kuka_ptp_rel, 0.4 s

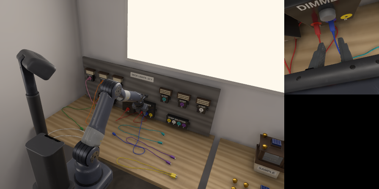R joints 3 43 75 6 33 -10, 675 -25 103, 48 2 -88, 5 -100 0, 30. Torso joints 425. Base. Camera -566 -613 1037, 79 38 -49, 45 -89 4

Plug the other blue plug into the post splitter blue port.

PTP_REL {A1 1.45, A2 -8.61, A3 17.75, A4 24.27, A5 -1.12, A6 -46.68}
